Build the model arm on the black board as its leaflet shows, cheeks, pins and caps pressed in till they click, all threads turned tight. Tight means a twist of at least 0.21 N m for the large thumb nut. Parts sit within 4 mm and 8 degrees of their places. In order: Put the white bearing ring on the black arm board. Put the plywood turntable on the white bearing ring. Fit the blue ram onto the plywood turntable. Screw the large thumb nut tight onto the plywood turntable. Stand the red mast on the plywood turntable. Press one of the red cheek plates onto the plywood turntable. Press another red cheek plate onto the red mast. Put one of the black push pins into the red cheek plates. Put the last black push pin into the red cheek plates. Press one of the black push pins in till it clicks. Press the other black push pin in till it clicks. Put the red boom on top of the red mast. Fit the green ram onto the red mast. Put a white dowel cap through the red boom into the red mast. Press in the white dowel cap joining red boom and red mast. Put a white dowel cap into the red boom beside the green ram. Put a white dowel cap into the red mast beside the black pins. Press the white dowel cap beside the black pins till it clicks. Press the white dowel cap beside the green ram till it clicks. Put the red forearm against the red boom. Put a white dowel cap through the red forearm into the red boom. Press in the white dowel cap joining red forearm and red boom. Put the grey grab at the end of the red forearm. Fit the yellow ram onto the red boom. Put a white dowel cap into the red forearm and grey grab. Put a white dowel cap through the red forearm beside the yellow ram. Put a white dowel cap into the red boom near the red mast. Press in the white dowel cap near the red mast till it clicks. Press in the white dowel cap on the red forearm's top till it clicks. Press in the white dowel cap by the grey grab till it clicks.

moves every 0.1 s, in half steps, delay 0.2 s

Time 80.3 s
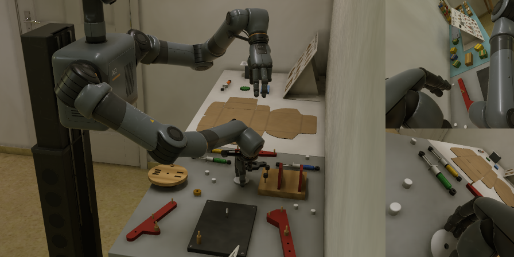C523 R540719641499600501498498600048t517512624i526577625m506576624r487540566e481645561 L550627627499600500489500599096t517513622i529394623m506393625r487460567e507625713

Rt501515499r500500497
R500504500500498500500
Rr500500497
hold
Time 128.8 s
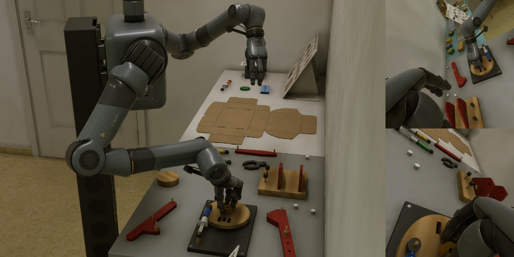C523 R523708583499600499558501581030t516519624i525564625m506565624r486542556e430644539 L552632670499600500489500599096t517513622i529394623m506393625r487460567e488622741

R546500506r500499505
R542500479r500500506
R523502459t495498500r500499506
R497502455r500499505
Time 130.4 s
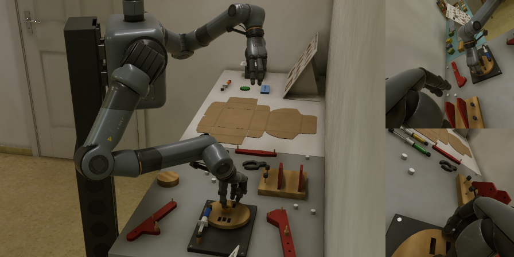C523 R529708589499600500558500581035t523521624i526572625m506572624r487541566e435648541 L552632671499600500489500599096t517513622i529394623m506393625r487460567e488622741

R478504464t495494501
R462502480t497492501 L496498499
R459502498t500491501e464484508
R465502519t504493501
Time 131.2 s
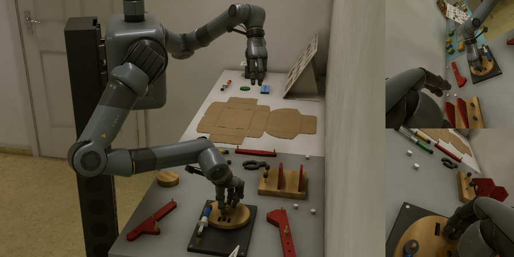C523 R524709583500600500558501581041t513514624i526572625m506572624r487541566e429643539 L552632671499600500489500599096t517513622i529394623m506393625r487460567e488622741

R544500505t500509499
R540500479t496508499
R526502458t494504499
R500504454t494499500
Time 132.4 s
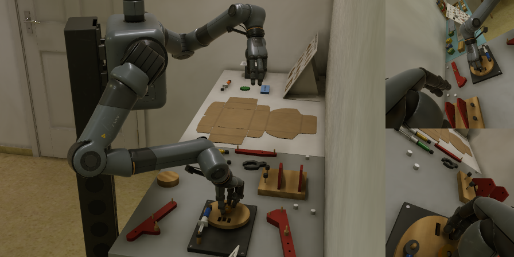C523 R524709583500600499558501581041t513514624i526572625m506572624r487541566e429644540 L552632671499600500489500599096t517513622i529394623m506393625r487460567e488622741

R544500505t500510499
R542500479t496510499
R528500458t494505499
R500502454t493500500e495488484
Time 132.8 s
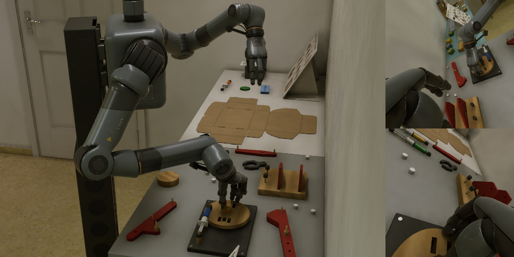C523 R530709588500600500558500581033t524523624i526572625m506572624r487541566e436649541 L552632671499600500489500599096t517513622i529394623m506393625r487460567e488622741

R478504462t495496500
R462504480t496492501
R458502500t499490501
R463502518t503491502
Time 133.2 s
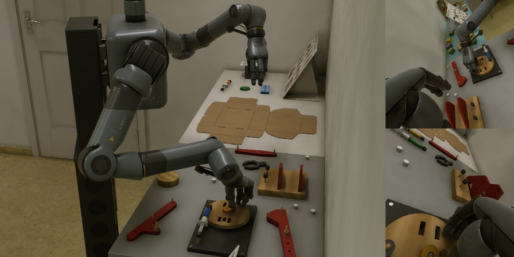C523 R531709581500600500558500581026t515530622i526572625m506572624r487541566e435646539 L553632671499600500489500599096t517513622i529394623m506393625r487460567e488622741

R475502534t506496501
R493500542t507501501
R515500540t506505500
R534500525t504508500
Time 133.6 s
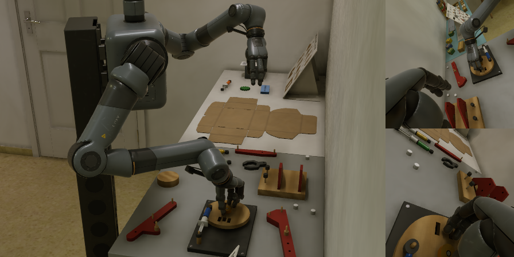C523 R523709584500600499558501581042t514514624i526572625m506572624r487541566e429645541 L552632670499600500489500599096t517513622i529394623m506393625r487460567e488622741

R544500505t501511499
R540500479t497512499
R531498459t491512499e519500485
R515498452t485510499
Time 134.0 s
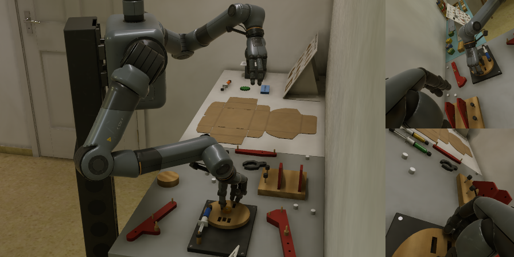C523 R529709588498600500559501581041t528515624i526572625m506572624r487541566e435648541 L552632671499600500489500599096t517513622i529394623m506393625r487460567e488622741

R500500452t480506499
R488500463t477499500
R482500476t475491501
R483498493t476484502 L503500490
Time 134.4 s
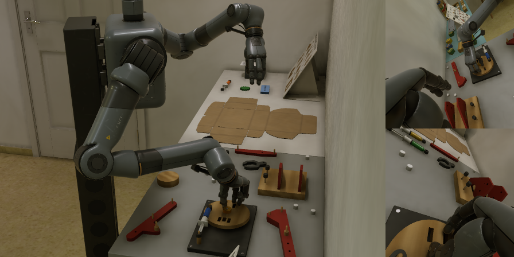C523 R527709583499600501559500581020t533536621i526572625m506572624r487541566e432645540 L552632672499600499489501599096t517513622i529394623m506393625r487460567e488622741

R489498507t477478502
R504498516t480474502
R519498520t484474501
R536498511t487476500
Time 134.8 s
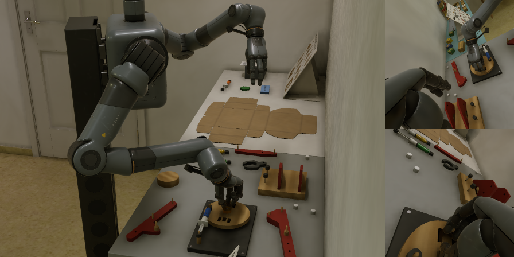C523 R523709586499600501559500581021t516535621i526572625m506572624r487541566e429645542 L552632671499600500489500599096t517513622i529394623m506393625r487460567e488622741

R548500494t489481499e541526502 L502500499
R547500469t488487499
R539500449t484492499
R519502439t480494499
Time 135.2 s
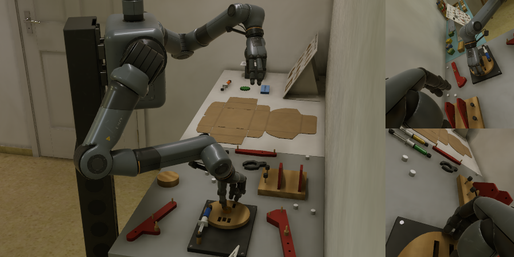C523 R527709590498600501559500581041t519515623i526572625m506572624r487541566e433648544 L552632671500600500489500599096t517513622i529394623m506393625r487460567e488622741

R502502438t476492499
R491504449
R483504459495486496500t474479500
R483502459494448498500t475473500e534472431
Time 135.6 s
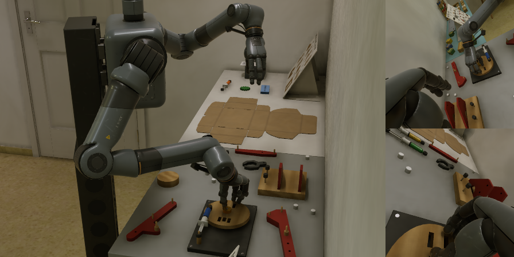C523 R527709585498600502560499580025t529531622i526572625m506572624r487541566e431646541 L552632672499600499489501599096t517513622i529394623m506393625r487460567e488622741

R491502455494406498500t475468500e589470395 L502500488
R505502458495388496500t475462500e620476401
R518504464497388497500t475460499e632486430 L505500489
R517506486501388502500t485478497e636496458
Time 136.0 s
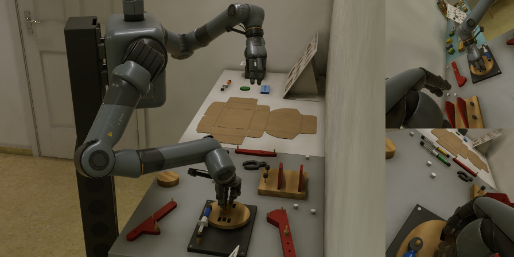C523 R522708583498600501528500596018t523537620i526572625m506572624r487541566e439642530 L552632672500600499489501599096t517513622i529394623m506393625r487460567e488622741

R506500500499394502500t510510502e619496480 L505502506
R501496504499434502500t516520503 L496500511
R497496503499476502500t514520502 L491498508
hold
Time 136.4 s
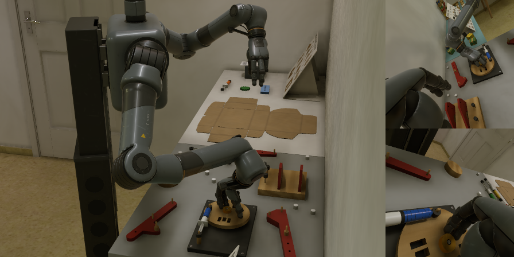C523 R524709579500600500444500583049t506506623i526572625m506572624r487541566e468640519 L553632670499600500489500599096t517513622i529394623m506393625r487460567e488621741

R499500496
R501500496 L503500497
L504502499
Rt501504500i500495500m500495500
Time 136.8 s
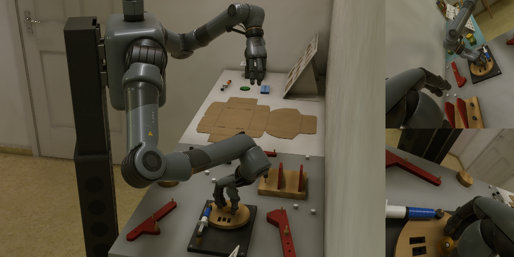C523 R524709579499600500440500580034t516521624i526572625m506572624r487541566e469640519 L552632671499600500489500599096t517513622i529394623m506393625r487460567e488621741

R498502499
Rt500504500i500495500 L498498499
R498502499t500504500i500495500m500495500
Rt500504500i500495500 L500500500
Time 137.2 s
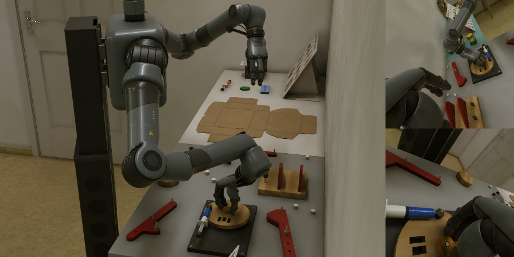C523 R524709579499600500440500580027t517524624i525568625m506567624r487541566e469640519 L552632671499600500489500599096t517513622i529394623m506393625r487460567e488621741

Rt500504500i500499500m500495500
Rt500501500i500499500m500499500
Rt502518495i499491497m500493497r500500499
R501500498500506500500t504533487i499482494m500486493r500500497
